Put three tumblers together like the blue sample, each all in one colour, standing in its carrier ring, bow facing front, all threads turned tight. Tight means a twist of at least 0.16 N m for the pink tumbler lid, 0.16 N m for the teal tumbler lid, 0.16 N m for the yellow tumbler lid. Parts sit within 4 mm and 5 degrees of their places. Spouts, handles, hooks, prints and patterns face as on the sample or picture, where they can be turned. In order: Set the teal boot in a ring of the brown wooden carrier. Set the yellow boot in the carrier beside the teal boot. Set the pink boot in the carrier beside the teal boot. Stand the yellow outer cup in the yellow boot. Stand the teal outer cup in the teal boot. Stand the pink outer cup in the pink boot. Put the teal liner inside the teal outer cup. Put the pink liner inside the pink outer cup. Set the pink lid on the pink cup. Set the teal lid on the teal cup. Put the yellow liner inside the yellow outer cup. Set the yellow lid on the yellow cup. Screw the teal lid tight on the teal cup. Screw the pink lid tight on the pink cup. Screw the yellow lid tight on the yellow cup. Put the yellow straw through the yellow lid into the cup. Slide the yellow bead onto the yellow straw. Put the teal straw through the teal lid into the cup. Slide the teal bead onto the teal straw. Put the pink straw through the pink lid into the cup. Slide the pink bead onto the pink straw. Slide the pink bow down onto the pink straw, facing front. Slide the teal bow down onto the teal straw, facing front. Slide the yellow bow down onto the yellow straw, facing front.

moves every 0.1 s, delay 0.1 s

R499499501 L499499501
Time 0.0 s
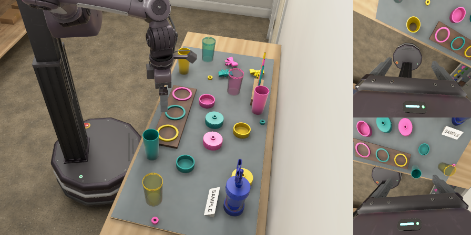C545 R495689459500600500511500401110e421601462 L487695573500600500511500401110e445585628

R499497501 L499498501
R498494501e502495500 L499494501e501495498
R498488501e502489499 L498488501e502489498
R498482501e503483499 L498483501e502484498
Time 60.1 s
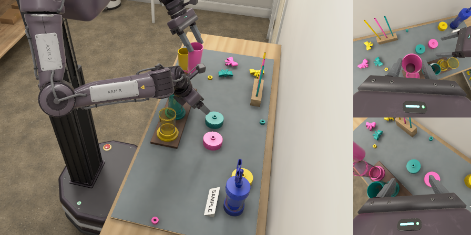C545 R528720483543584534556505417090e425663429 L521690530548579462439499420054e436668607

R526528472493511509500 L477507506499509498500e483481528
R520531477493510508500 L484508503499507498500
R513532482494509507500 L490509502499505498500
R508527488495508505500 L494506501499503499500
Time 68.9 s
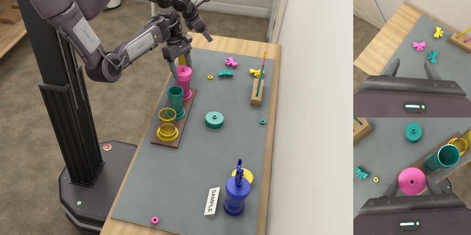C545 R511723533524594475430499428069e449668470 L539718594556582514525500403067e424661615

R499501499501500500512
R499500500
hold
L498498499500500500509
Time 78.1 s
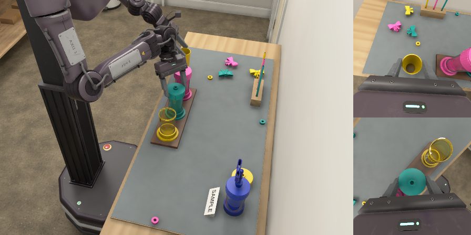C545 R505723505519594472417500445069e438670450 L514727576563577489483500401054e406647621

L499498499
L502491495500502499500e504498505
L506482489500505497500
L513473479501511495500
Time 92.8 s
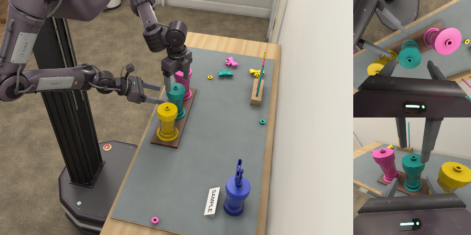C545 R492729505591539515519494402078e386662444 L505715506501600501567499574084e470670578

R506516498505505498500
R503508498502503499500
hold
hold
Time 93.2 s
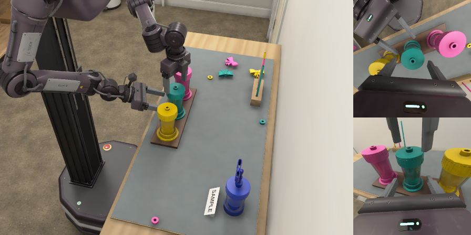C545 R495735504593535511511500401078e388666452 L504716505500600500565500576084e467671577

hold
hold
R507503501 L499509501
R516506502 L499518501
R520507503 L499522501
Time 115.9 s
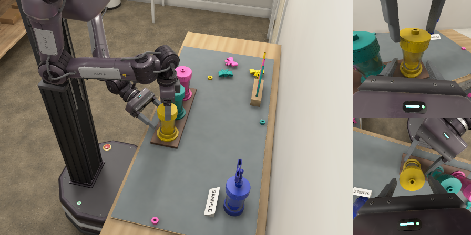C545 R497721477500600500490500599085e410673477 L493737480578536449445500417078e420670577

R499519501 L513506491
R499514501 L509504494
R499507502 L504502497
hold
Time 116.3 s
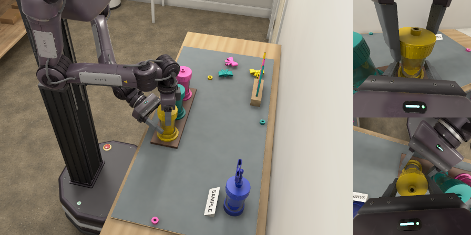C545 R497728477500600500490500599070e410674472 L499740476578536449445500417061e424671571

hold
hold
R499502501500511500500
R499502501500524500500
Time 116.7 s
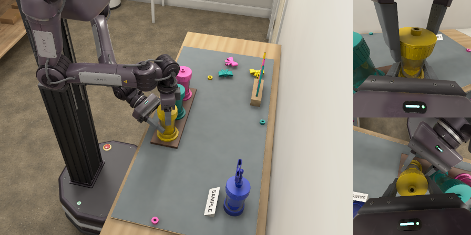C545 R497728477500600500492500600070e410674472 L499740476578536449445500416056e425671571

R499503501500538500500
R499503501500548500500
R499503501500553500500
R499503501500554500500
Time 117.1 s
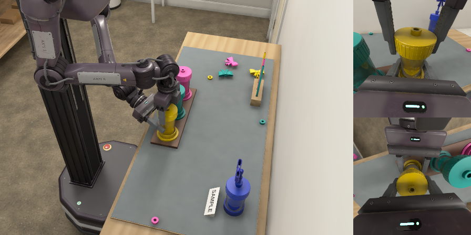C545 R497728477500600500550500586070e409674470 L499740476578536449445500416056e425671571

R499503501500554500500
R499503501499554500500
R499503501499554500500
R499503501500554500500
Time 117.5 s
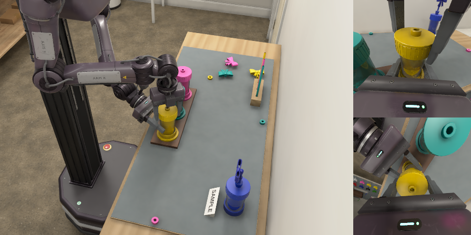C545 R497728478500600500597500523070e408674467 L499740476578536449445500416056e425671571

R498503501500554500500
R498503501500554500500
R498503501500554500500
R498503501499554500500e509500493
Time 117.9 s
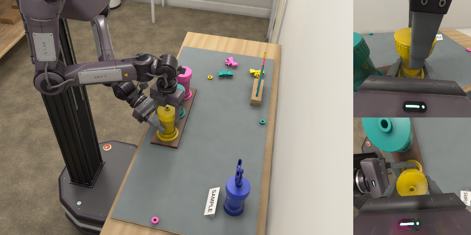C545 R497729478500600500583500445070e409674465 L499740476578536449445500417056e425671571

R498503501500554500500
R498504501500554500500
R498504501499555500500
R498504501500554500500
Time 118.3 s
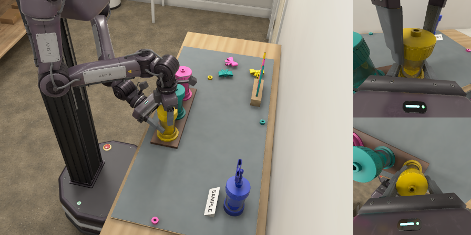C545 R497729478500600500517500401070e412674462 L499740476578536449445500417056e425671571

R498504501500554500500
R498504501500554501500
R498504501500554500500
R498504502500554500500e507501500
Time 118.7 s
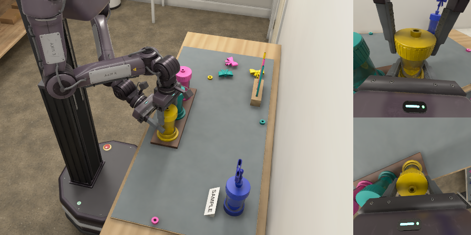C545 R498729477500600500440500420070e417674461 L499740476578536449445500417056e425671571

R498504502500554500500e503501501
R498504502500554500500e500501504
R498504502500554500500e499500505
R498504502500555500500e499500506
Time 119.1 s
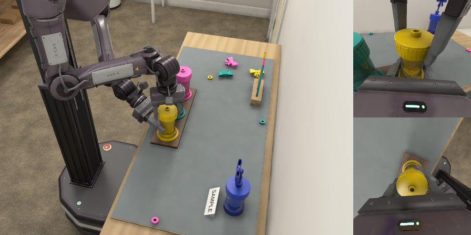C545 R497729477500600500401500489070e419674459 L499740476578536449445500417056e425671571

R498504502500554500500e499500506
R499504502500554500500e497501506
R499504502500554500500e498501505
R498504502500554500500e499501505
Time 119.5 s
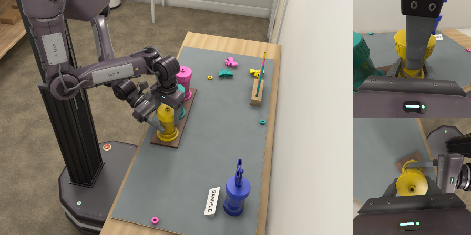C545 R497729477500600500424500565070e419674459 L499740476578536449445500416056e425671571

R499504502500554500500e499500506
R499504502500554500500e499500506
R499504502500554500500e499501506
R499504502500553500500e499501505
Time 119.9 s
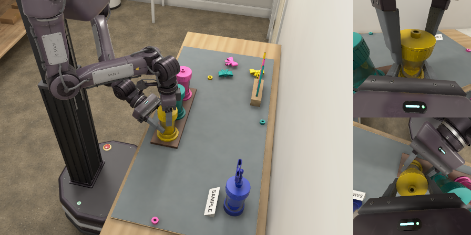C545 R497729477500600500494500600070e419674460 L499740476578536449445500417056e425671571

R499504501500544500500e502500505
R499504501500534500500
R498503502500520500500
hold
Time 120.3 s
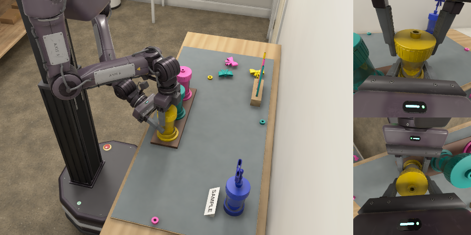C545 R497730477499600500545501589069e421674459 L499740476576536446442500418056e425671572

hold
R499501501500506500514 L500499501500496500520
hold
hold
hold
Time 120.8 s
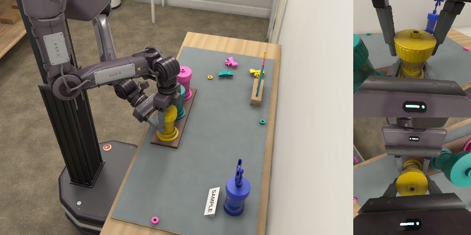C545 R497730477499600500547501588069e421674459 L499740476576536446442500419059e426672573

R499499501 L499500502
hold
hold
R500499502500499500500
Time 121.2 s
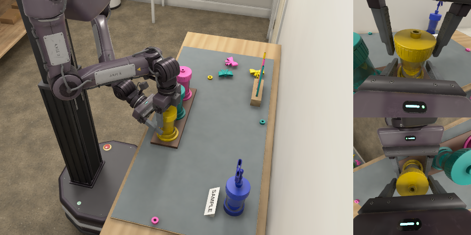C545 R497730477499600500551501586083e421674459 L499740476578536448445500417076e425671571

R500499501500491500500
R499500501500480500500
R499500501500467500500
R499499501500456500500
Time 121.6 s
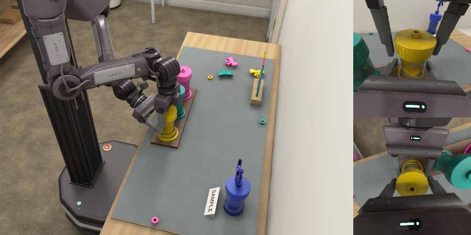C545 R497730477499600500537501593083e420674460 L499740476578536449445500417076e425671571

R499499501500451500500
R499499500501450500500
R499500501501450500500
R500500501500450500500
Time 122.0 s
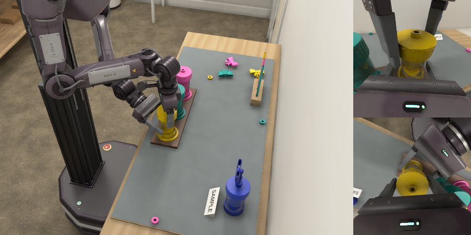C545 R497730477499600500467500594083e415674461 L499740476578536449445500417076e425671571

R500499501500450500500
R499499500500450500500
R499500501501450500500
R499500501501450500500 L498499502
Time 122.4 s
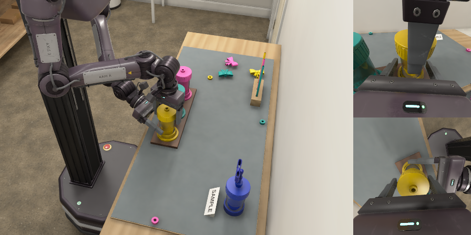C545 R497730477499600499411499545083e411674463 L499740476578536449445500417076e425671571

R499500501500449500500 L491498507
R499499501500450500500 L483497513
R499498501500455500500 L477495517
R499494501500463500500 L476490519
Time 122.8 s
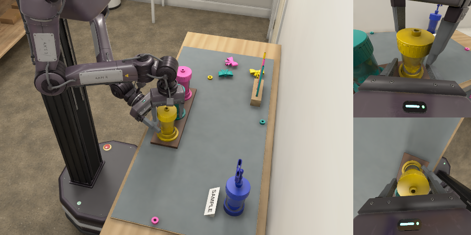C545 R497730477499600500405499469083e409673465 L495739479578536449445500417076e422671574

R499478501500478500500e499500505 L481475515501499502500
R500463500500492499500e500500503 L489461510502498505500e485492523
R499462496498498497500 L493453508503498506500
R496470490496497494500 L495451509503498506500
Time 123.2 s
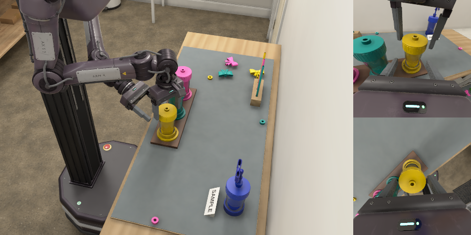C545 R497721477500600499422500437083e408673466 L487729485577540450446499416076e414668584

R489483476494496492500 L503455512503498505500
R482494463492495491500 L512461516503498505500
R479501455491494490500 L525470521502498505500
R479503452491494490500 L535478526502497506500
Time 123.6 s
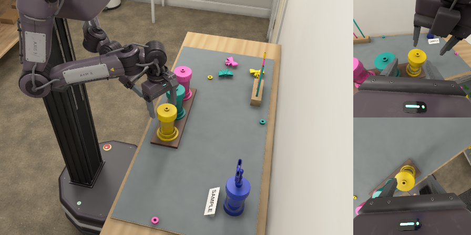C545 R493713467512599491426503432083e398670457 L489709490574549454448498414076e409664590

R479505452490494490500 L541485528503497506500
R479509454489494490500 L544491528503498506500
R482519460490494490500 L545494528503498506500
R486528467490494490500 L545495528503498506500
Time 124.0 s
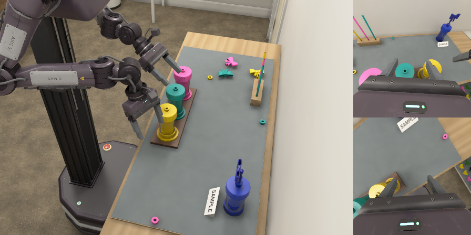C545 R484716445529594479434503425083e379659448 L506702502571558459452497413076e414666594

R490535476490495491500 L545496528503498506500
R494537483491496492500 L545497528503497506460
R496529490492497494500 L545497529503497506460
R497518496495498497500 L545497530503498506460
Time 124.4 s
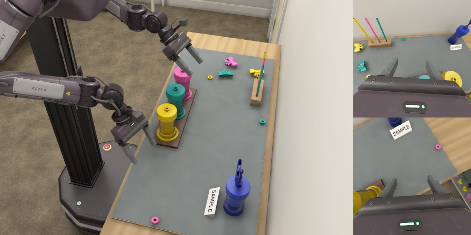C545 R480730433543585470440502420083e376649433 L526701514566566464455497411076e424669594

R498508499497499498500 L544498530503498506500
L543498528503497506500
R499499501500500500500 L544498527503497506463
L545498527503498506500
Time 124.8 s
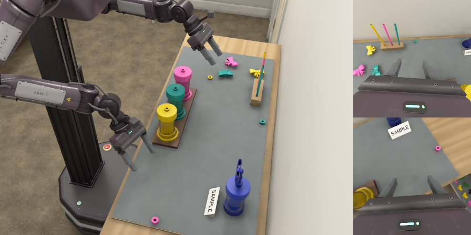C545 R480735432547582466442499418083e377650432 L545700527561574470459497409051e433673586

L545499527503498505500
L544499528504497505500
L544499528504497506500
L544499527503498506500
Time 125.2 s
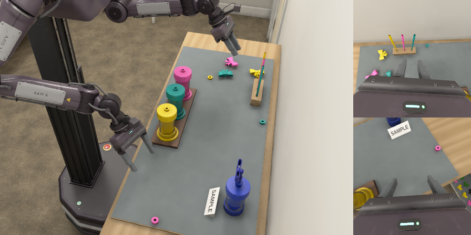C545 R480735432546582466442499418083e377650432 L565700539555580476462498407028e450674573

L541503523503498505500
L535508518503497504500
L523511511502498503500
L512511504502499502500
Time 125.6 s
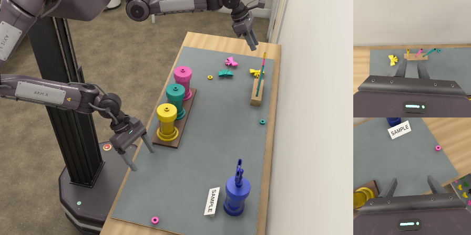C545 R480735432546582466442499419083e377650432 L584702549548586482466499406028e469670571

L504507501
hold
hold
hold
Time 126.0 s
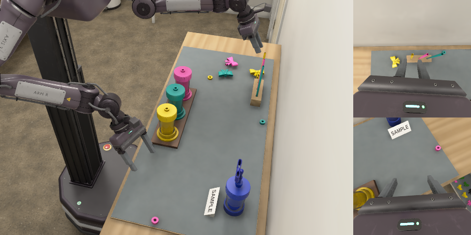C545 R480735432546582466442499418083e377649432 L587705550547587484467500406028e473669573

hold
L503506499
L507513497
L509517497
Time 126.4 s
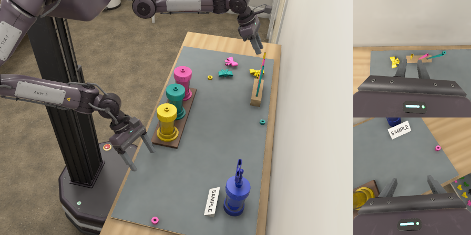C545 R480735432546582466442499418083e377650432 L588707550547587484467500406028e473668573

L510519497500500499472
L508516498
L505510498
L502505499
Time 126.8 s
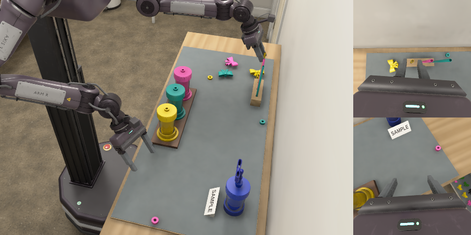C545 R480735432546582466442499419083e377650432 L593715548547587484467500406024e477667574

hold
hold
hold
L499489500
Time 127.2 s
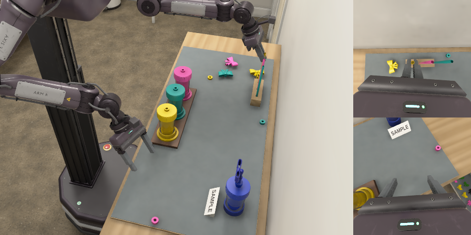C545 R480735432546582466442499418083e377650432 L593716548547587484467500406006e478666574

L499476500
L495463498499500500500
L489455494
L479456486
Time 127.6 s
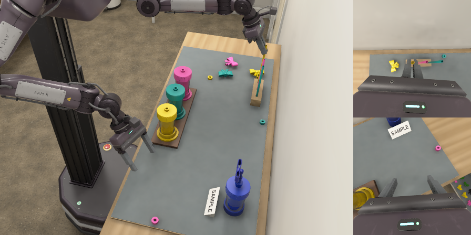C545 R480735432546582466442499418083e377650432 L592704547547586483467500406006e477667573

L469462479
L463468474500501500500
L460474472
L458479471
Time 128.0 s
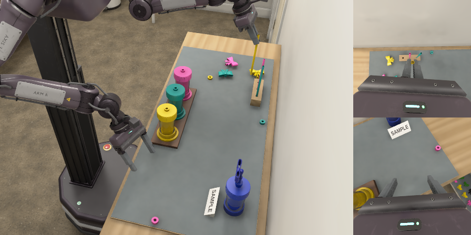C545 R480735432546582466442499419083e377650432 L578688537547586483466500406006e471669570

L457481471500501501500
L457483471
L456485470
L455486469500501500500
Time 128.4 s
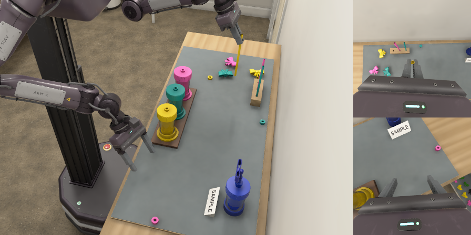C545 R480735432546582466442499419083e377650432 L560680523547587483465500406006e464672573

L455488469
L456489469
L456490469
L455492469500501500500
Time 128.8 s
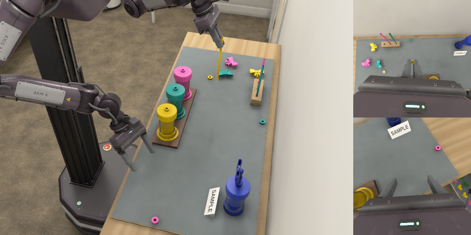C545 R480735432546582466442499419083e377650432 L541674509547586483465500406006e465672579

L454493469
L454494469499501501500
L454495469499501501500
L455498469
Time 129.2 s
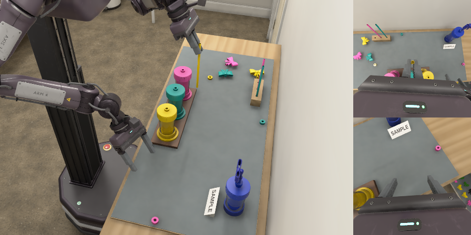C545 R480735432546582466442499419083e377650432 L522671495547587482464500407006e472669580

L457500471500501500500
L463502475
L470503481
L478505487500501501500
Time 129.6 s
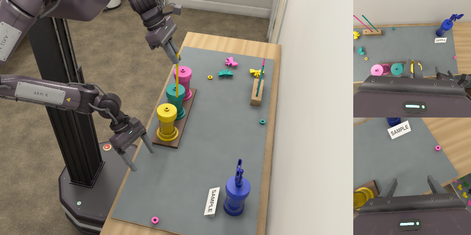C545 R480735432546582466442500419083e377650432 L505672482547586482463500407006e478666573

L484506491
L489507494
L493507496
L496504499
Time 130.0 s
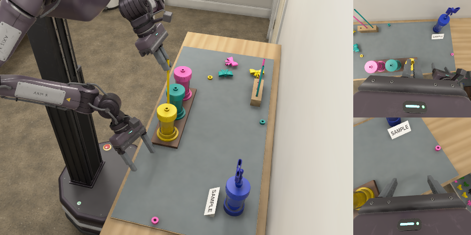C545 R480735432546582466442499418083e377650432 L498675477546587481462500407006e479666569

hold
hold
hold
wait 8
L498502503499500499500
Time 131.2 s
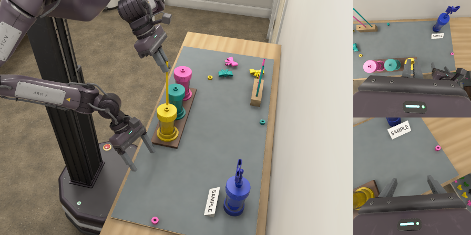C545 R480735432546582466442500418083e377650432 L498676477546587481462500407006e479666569

L497505503
L497506502
L498506502
L499506501
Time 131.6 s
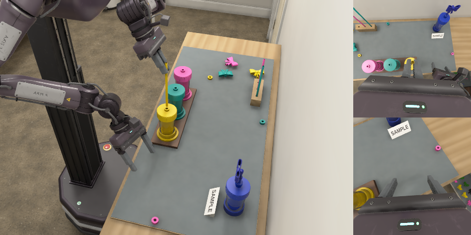C545 R480735432546582466442499418083e377650432 L497678477547586481462500407006e479665571

L499506501
L499506501
L499505502
L499503502
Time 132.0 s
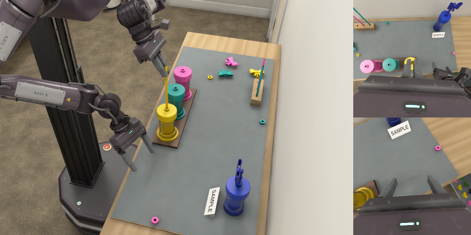C545 R480735432546582466442500418083e377650432 L497681477547586481462500407006e479666572

hold
L500500501
hold
L499501501
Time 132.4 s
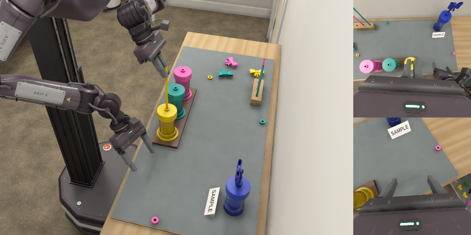C545 R480735432546582466442499418083e377650432 L497681477547586481462500407006e480666573

L499509501
L500520502
L500531502
L500538501
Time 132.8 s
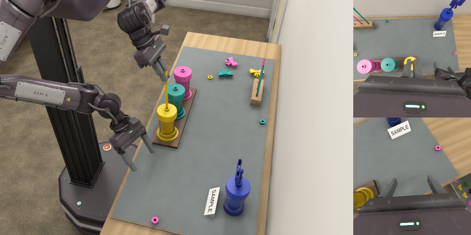C545 R480735432546582466442500418083e377650432 L497687477547586480462500407006e480665574

L499540501
L499540502
L500535502
L500528502
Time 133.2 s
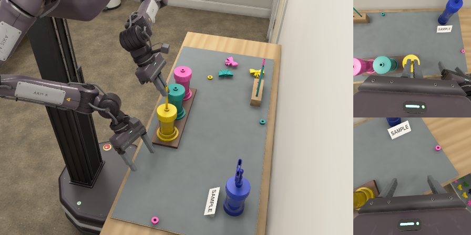C545 R480735432546582466442500419083e377650432 L497703477547586481462500407006e482665577

L499521502
L499515502
L500508502
hold
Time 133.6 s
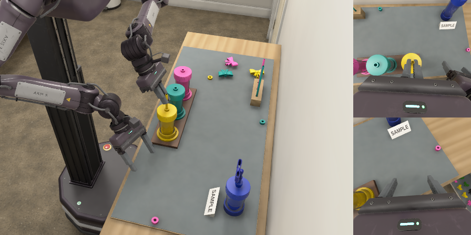C545 R480735432546582466442500419083e377650432 L497711477547586480462500407006e482664578

hold
L499501502500500500518
L499500501
L500500501
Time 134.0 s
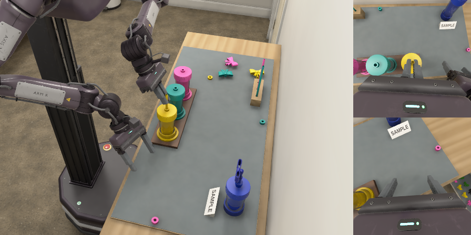C545 R480735432546582466442500418083e377650432 L497711477547586480462500407006e482664578

hold
hold
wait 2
L498498502
L494491504
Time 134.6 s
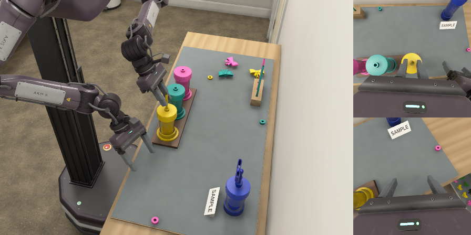C545 R480735432546582466442500418083e377650432 L497711477547586481462500407024e482664578

L491482507
L493479514500498501500
L498480523500496502500
L509488535500495502500
